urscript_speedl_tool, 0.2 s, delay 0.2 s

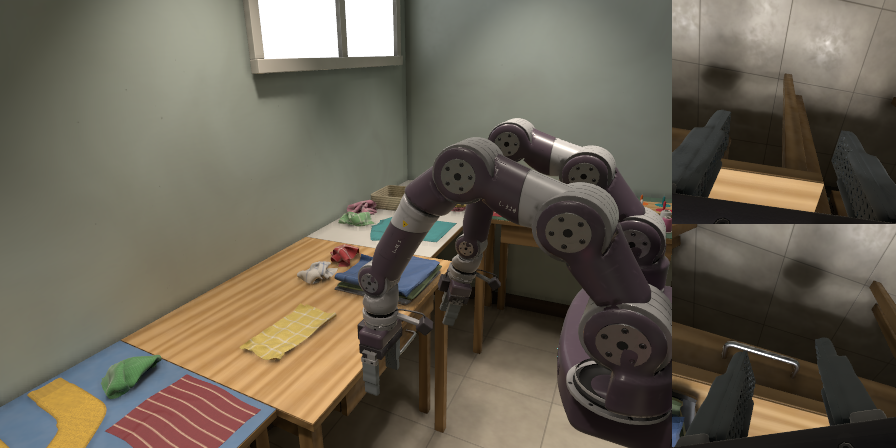R 261 644 1076, -22 96 16, -8 14 -99, 49. L 55 593 768, -1 100 0, -54 0 -84, 80. Base. Camera 1485, -2 32 95, 100 7 0

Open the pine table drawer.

speedl(in_tool([0.010, 0.003, 0.049, 0.20, -0.22, -0.51]), a=5) # right
rq_move(131) # right
speedl(in_tool([0.000, 0.000, 0.000, 0.00, 0.00, 0.00]), a=5) # left
rq_move(38) # left
set_base([0.000, 0.000, 0.00])
